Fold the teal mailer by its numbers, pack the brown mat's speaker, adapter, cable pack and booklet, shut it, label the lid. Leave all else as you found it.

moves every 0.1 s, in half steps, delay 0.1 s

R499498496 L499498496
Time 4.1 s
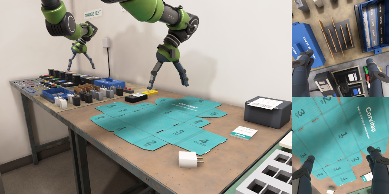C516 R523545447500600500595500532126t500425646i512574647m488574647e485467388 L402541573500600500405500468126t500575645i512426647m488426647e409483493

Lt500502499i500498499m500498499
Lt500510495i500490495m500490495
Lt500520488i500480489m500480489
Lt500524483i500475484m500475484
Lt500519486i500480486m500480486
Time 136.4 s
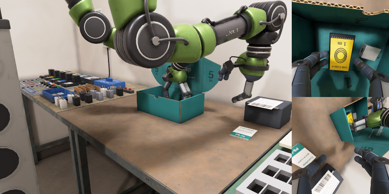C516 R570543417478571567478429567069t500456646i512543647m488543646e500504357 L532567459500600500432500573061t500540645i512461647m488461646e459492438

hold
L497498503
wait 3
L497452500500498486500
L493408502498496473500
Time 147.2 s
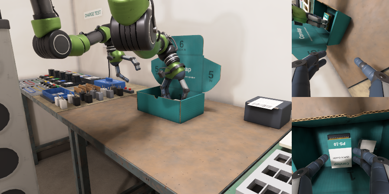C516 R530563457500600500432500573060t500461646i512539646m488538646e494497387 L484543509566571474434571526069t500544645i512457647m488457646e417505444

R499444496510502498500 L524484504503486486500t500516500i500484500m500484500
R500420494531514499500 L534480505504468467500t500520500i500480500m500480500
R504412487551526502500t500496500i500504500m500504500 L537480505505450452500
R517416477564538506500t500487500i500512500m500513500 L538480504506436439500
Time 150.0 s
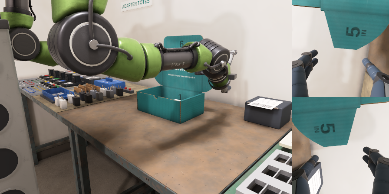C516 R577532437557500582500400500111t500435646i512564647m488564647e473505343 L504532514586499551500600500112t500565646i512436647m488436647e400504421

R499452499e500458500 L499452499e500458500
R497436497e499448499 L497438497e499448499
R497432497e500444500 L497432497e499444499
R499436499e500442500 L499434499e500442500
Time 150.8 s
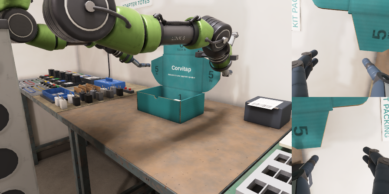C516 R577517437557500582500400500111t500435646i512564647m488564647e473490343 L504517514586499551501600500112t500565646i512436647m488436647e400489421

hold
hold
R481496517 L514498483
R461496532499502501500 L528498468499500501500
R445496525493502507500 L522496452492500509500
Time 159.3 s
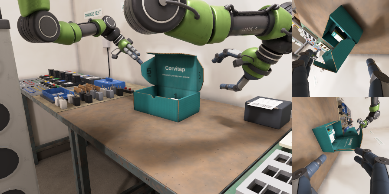C516 R564531418450534580483406529069t500456646i512543646m488542647e506488356 L493527500564560452524543587126t500576645i512425646m488424646e412490435

R500498500 L485498510
hold
hold
hold
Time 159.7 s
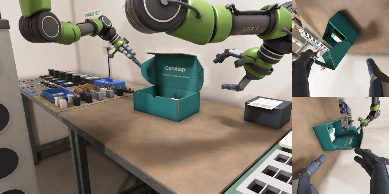C516 R564531418450534580482406529069t500456646i512543646m488542647e506488356 L490527502564560452524543587126t500576645i512425646m488426646e413490436

hold
hold
R497498500 L496500499
R494498500
L496500499
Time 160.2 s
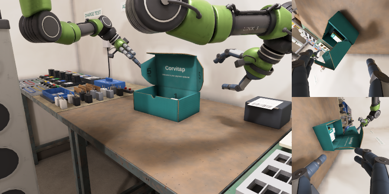C516 R564531418450534580482406529069t500456646i512543646m488542647e506488356 L490527502564560452524543587126t500576645i512425646m488425646e413490436

hold
hold
R500498520496508501500i500499500 L503504506479480507500t500495500i500504500m500505500
R505498538492514503500t500504499i500496500m500497499 L510510513459458516500t500487500i500512500m500513500
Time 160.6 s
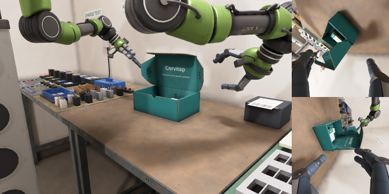C516 R564531420451535580483406530069t500456646i512543646m488542647e506488356 L490527503565559452520548586126t500573646i512428646m488428647e413490436

R507498554487520504500t500500499i500499500m500500499 L516516518441440524500i500513500
R508498561485524505500t500505500i500496500m500496500 L519518521435434527500t500489500i500512500m500511500
R507500562483524506500t500499500i500501500m500501500 L520518519434430528500t500489500i500512500m500511500
R505500564483526506500 L523518517433430530500t500488500i500512500m500512500
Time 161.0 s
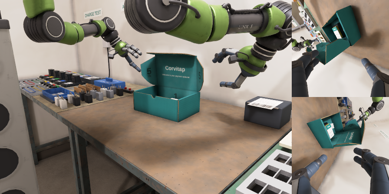C516 R566531428459539582489408538064t500459645i512540646m488540646e506487359 L493529505572554456489572569102t500560646i512442647m488441647e415490441

R504498562483526506500t500498500i500501500 L524516509433430530500t500489500i500512500m500511500
R504498562483526506500 L528514502433430530500t500489500i500512500m500511500
R498498562483524506500 L528510494433430530500t500499500i500501500m500501500
R496500562483524506500 L531508488433430530500t500491500i500507500m500507500
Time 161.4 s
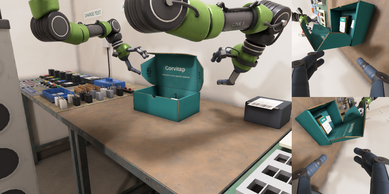C516 R567532439470547583499413549067t500457645i512541646m488541646e506487361 L498532506579551467455586523078t500549646i512454647m488453647e418489446

R486500561483524506500 L529506484433430530500t500497500i500503500m500503500
R478500560485524505500 L529502481437434528500t500496500i500505500m500505500
R471502556 L529502478455452521500t500495500i500505500m500504500
R463502550492512506500 L526502475472470515500t500483498i500513499m500513499
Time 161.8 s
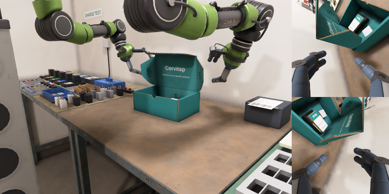C516 R564532449478552582507417555067t500457645i512541646m488541646e505487364 L503533504581553477442579480067t500542646i512459647m488458647e420489448

R450504538482518527500 L525500466479476516500t500495500i500504500m500504500
R438502524468528547500 L522496454476472522500t500503500i500497500m500499500
R437500520464530543500 L523494447481472526500
R440496522467524526500 L529492447489478526500i500495500m500496500
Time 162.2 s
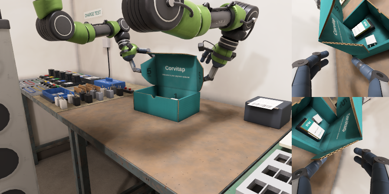C516 R557533453478558578527427562067t500457645i512541646m488541646e505486367 L506533499579559481439571465063t500540646i512460647m488461647e421489446

R448496525483506512500 L530494454495494511500
R459500525503492506500 L528498463497508494500
R468506516521478501500 L518504473504520479500
R473510505534472494500 L507510476509528467500
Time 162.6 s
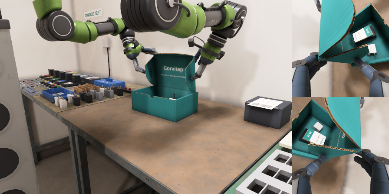C516 R549533457473559576529430565067t500457645i512541646m488541646e504486369 L511532492578559479438571466067t500543646i512459646m488459647e421489445

R474516492542466485500 L494518475519536460500
R474522481549460478500 L483522472526540453500
R474524475550456474500t500501501 L477524472532544453500
R475526471549454469500 L473526474533546454500
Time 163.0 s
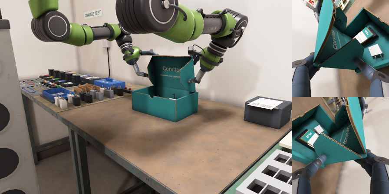C516 R546535455463545582512415552067t500457645i512541646m488541646e501488364 L509535488584545469450585485067t500543646i512458646m488459647e417490441

R477528472545456468500 L474528475535546458500
R480528475538460470500 L477528478535542464500i500501500
R484522482526470475500t500501500 L481522482526530475500i500502500
Li500503500
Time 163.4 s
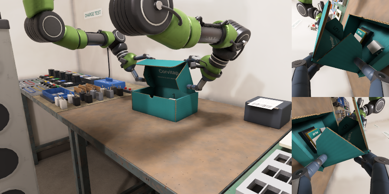C516 R543539451451534580488406532067t500457646i512542646m488541646e499489361 L506539485584534457467594510068t500543646i512456647m488459647e415490438

Li500504500
hold
Li500505500
hold
R496498499 L499498499503500500500i500506500
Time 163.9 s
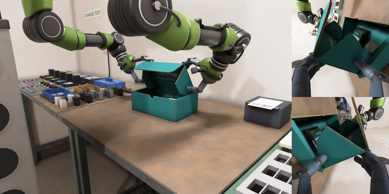C516 R542540450450534580484406529067t500458646i512542646m488541646e498489361 L505540484583533455469594513068t500543646i512456647m488459647e414490438

R486494500494498492500t500501499 L493494499510506507500t500500499
R477492500488494480500i500499500 L489492497519512512500i500506500
R472496498489492468500 L486496492531514514500i500506500
R476500493494494461500 L487504488543512511500t500503500i500501500m500495500
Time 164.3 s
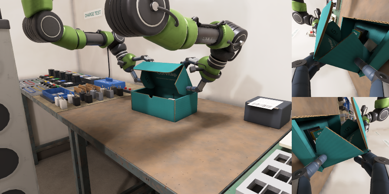C516 R540540450451541577476409533068t500456645i512542646m488541646e496489360 L504539484579541455466591522069t500544645i512458647m488459647e414490437

R494502480498496468500 L489508495551514519500t500505500i500498500m500493500
R514496469t500505500m500496500 L492508506556518529500t500504501m500496500
R528482460t500501500m500495500 L497508517556526523500t500512500i500489500m500490500
R526468450i500501500m500491500 L505510524551534508500t500503500i500495500m500497500
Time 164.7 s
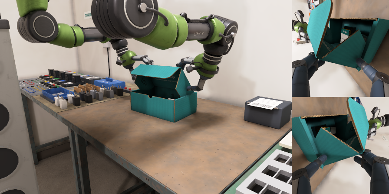C516 R540539447456548576463413533064t500459645i512541646m488539646e491490357 L502541485570561462459577549081t500550645i512452647m488453647e412490434

R496456435492498506500t500506500i500495500m500497500 L515512525545538493500t500509500i500488500m500489500
R457450420483498514500t500517498i500487499m500491499 L519514524538540487500t500511500i500484499m500486499
R416458420476498522500t500507500i500493500m500494500 L527520526535534492500i500485499
R390470430474498525500t500510500i500488500m500488500 L534524528531526499500i500488499m500492500
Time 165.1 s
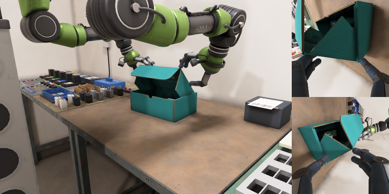C516 R537533436453551572467414539046t500469644i512533646m488531646e487490352 L505543489564567462474565571109t500562645i512434646m488439647e413490435

R372488454474498527500t500510501i500504500m500489500 L544528526527520504500m500497500
R365504476474498527500m500489500 L548530522520520500500i500500501
R366516495472498526500t500511500i500507500m500489500 L545524510507526493500i500504502
R366522510472498526500t500511500m500489500 L539518494494532486500i500507502
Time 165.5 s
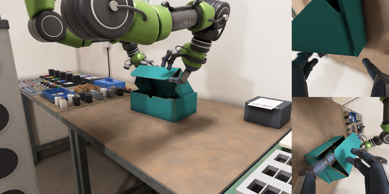C516 R517532431445553565479417551031t500479645i512536646m488519646e479490346 L512547492560571462484557580117t500565645i512426645m488436647e419490440

R369530521472498526500t500505498i500492499m500497499 L531510480484536482500i500509502
R372536529472498526500t500501500i500497500m500498500 L525506468477538481500i500509502
R381538543472498526500t500503500i500489500m500497500 L522504463474538484500i500509502
R391536561472498526500t500502502i500489501m500497501 L523502461476536485500i500507502
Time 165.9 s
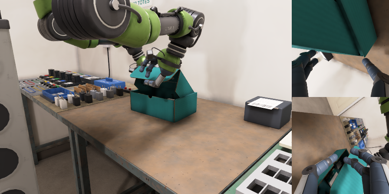C516 R497537435438554556489423563021t500484645i512532646m488514646e480490344 L516549488557560443505566575112t500565645i512434646m488436647e424489446

R404532582474498527500t500503501i500489501 L516500471481526490500
R418526593475498526500t500502500i500488500 L511498483i500504501
R443516573482498519500i500487500
R465508544t500509497i500494498m500493498
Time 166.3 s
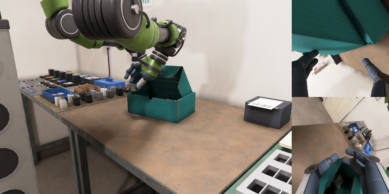C516 R484542447430553548499431573010t500487645i512518647m488511647e486490355 L519549485552553433515572568111t500565645i512438647m488436647e428488450

Rt500518491i500490495m500487494 Li500501500
R493500504499500501500t500520490i500489494m500485493
Rt500493503i500498502m500505502 Li500500499
Rm500507503 Li500499499
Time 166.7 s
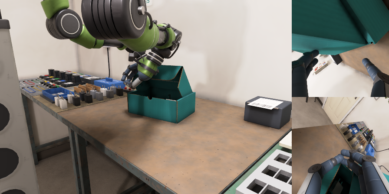C516 R482542450429552547500433574000t500499641i512508643m488505644e487490358 L519548485552552432516572568110t500565645i512439647m488436647e428488450

Rt500489505m500508503 Li500498499
Ri500501501m500507502 L499500499501500499500i500497500
R501500499 Li500497500
R501500499m500504501 Li500497500
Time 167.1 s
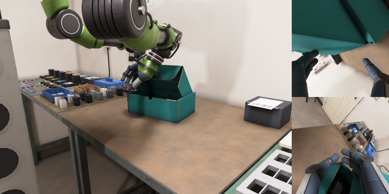C516 R482543450429552547500433574006t500488646i512511647m488511647e487490358 L519548485552552433516572568110t500565645i512438647m488436647e428488450

hold
Li500496499
R501498499
Li500495499
hold
Rm500501500
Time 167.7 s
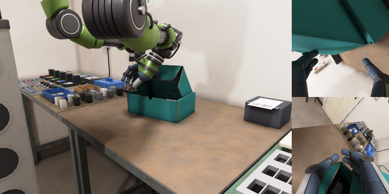C516 R482543450429552547500433574007t500488646i512511647m488513647e487490358 L519548485552552433516572568111t500565645i512437647m488436647e428488450

L494498494497496503500t500495500i500503500m500505500
L488496489492490509500i500504500
Rm500501500 L484496485488482513500t500495500i500504500m500505500
Rm500499500 L481496485483478514500t500497500i500504500m500504500
R503498503498490493500 L480498486481476517500t500493501i500504501m500506501
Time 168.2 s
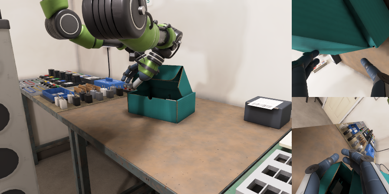C516 R482542450429552547500433574007t500488646i512511647m488513647e487490358 L517548483554551434506576564101t500559645i512442647m488441646e426488449

R513496510500470480500 L481500488481476517500t500485501i500509501m500511501
R522500515497458466500 L484502490483480514500t500501500i500500499m500501500
R527510515493458455500 L489502492489486512500t500504499i500498499m500497499
R529522516489466445500 L493502493t500508499i500496499m500495499
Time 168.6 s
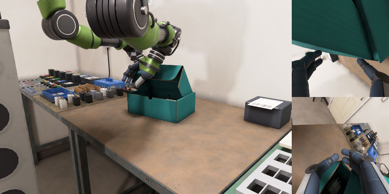C516 R485543451430563534478435573006t500488646i512511647m488510647e489489365 L515548482558550435493582557092t500555646i512446647m488446647e425488447

R529528516488474438500 L494500494499498501500i500496500
R530530518487480432500 L496498493501502499500i500496499m500499500
R529530519493484429500 L496498493506502497500
R523524517497488439500 L497498494506502497500i500497499
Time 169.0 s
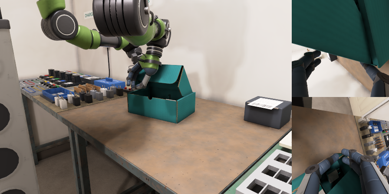C516 R489548453448582522452450572006t500488646i512511647m488511647e488488370 L514548482558550435491583556098t500558645i512443646m488443646e424489447

R514514511501492459500
L499500496i500498500
hold
hold
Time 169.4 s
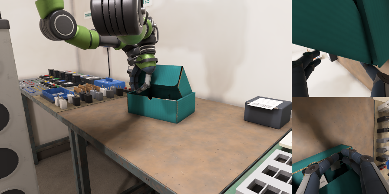C516 R492550455466592520439463570006t500488646i512511647m488511647e487488371 L514548482558550436492582557099t500558645i512442646m488443646e424489446

Li500500501
hold
R500500497505502491500 L499498496504502499500
R501502499518500476500m500499500 L497500494510502496500
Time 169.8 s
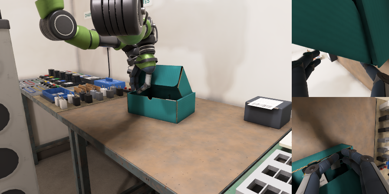C516 R492551455468592521439463570006t500488646i512511647m488511647e487488371 L514548482558550436493582557099t500558645i512441647m488443646e424489446

R501502499529500464500 L496502490518506493500i500501500
R499502499537500461500 L491506486527508487500
R497500497536500468500m500500499 L488510480535512484500i500503500
R496498493531500477500 L487514479541514484500i500506501
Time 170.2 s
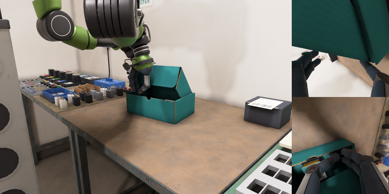C516 R493551456485592535432464564006t500488646i512511647m488510647e484490361 L513549481559554440499575566100t500558645i512438646m488443646e420490443

R494498489522500485500 L487514479545516485500i500507501
R490498485 L488516480546518489500i500508501
R490494473 L490516482548520493500i500508501
R495486456m500501501 L490518482549522498500i500509501
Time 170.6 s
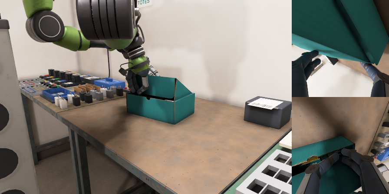C516 R492551454491589544430463561006t500488646i512511647m488510646e484490354 L512551478558563448509558581100t500558645i512439646m488443646e414490436

R513480454500502503500t500492500i500508500m500510501 L491520483552520500500i500509502
R538476467497506511500m500511501 L491522483552520503500i500510502
R561472483496510518500m500511500 L491524483550516503500i500510502
R575466500496512524500m500508499 L490528485548514505500i500511502
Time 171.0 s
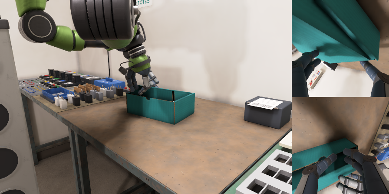C516 R495548448488589543432461562021t500481646i512518647m488520647e484490349 L511553477553575460516537591097t500558645i512444647m488443646e410490433

R584468503498514528500m500503499 L493524487541510501500
R583470497499514527500m500498500 Li500505501
R585472493502514527500m500496500 L499490496
R585472490503514525500 L500466500i500505501
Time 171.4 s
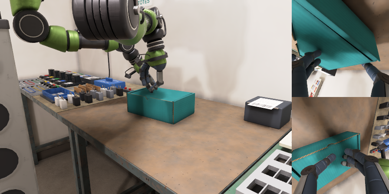C516 R510543448477587544445451567023t500480646i512519647m488521646e485490353 L511555476551581470520522595097t500559645i512446647m488443646e406490431

R587474487506514525500 L506438506500492506500t500494500i500505500m500506500
R589478486509516525500 L511416508488472513500t500499500i500502499
R590480481510516524500 L504418504476454522500i500502499m500511500
R594484477512516522500 L487438496468440527500i500503499m500506500
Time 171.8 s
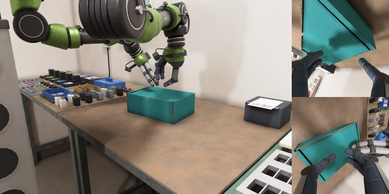C516 R522540447470582549457442569022t500480646i512519647m488519646e487490357 L512545477549582472508527596090t500556645i512450647m488449646e408490432

R596490473515516520500 L469462492464436529500i500511500m500512500
R597494468517518519500 L456480491462434530500t500494500i500503500m500502500
R598498464519518518500 L446492490462434533500t500484500i500508500m500507500
R600502460520518517500 L440500490462434533500t500493500i500505500m500506500
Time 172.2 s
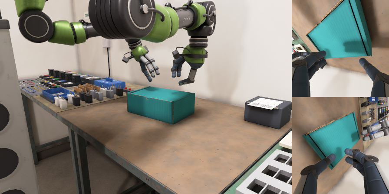C516 R537539442466573559470432567022t500480646i512519647m488519646e491490358 L506541476546584472471544585078t500552645i512457647m488457646e410490433

R601508456521520512500 L438506490462434533500t500489500i500512500m500512500
R601514450523520511500 L432510490462434533500t500488500i500512500m500512500
R602518443524522509500 L440508490468444527500i500512500m500512500
R602522437524522509500 L459506494t500488500i500512500m500512500
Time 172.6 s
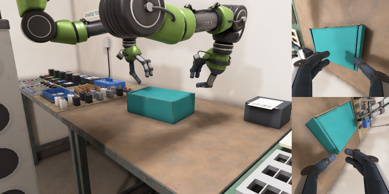C516 R553540436467563570482423561022t500480646i512519647m488519646e496489358 L496542474541586471437550559051t500538645i512469647m488469647e411490434

R602526432524522507500 Lt500488500i500512500m500512500
R600530425524524504500 L491500497496494504500t500488500i500512500m500512500
R602534417527524501500 Lt500488500i500512500m500512500
R600536410525526500500 Lt500488500i500506500m500505500
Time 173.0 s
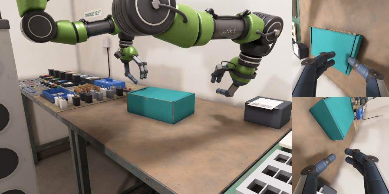C516 R571545423476550583492413550022t500480646i512519647m488519646e502488357 L494542474540587470430550551021t500523646i512484647m488484647e412490434

R599538403525526497500 Lt500489500i500506500m500505500
R596538398525528494500 Lt500493498i500506498m500506498
R576532409520524494500 Lt500497500i500502500m500503500
R548520438513516496500 Lt500493497i500506498m500505498
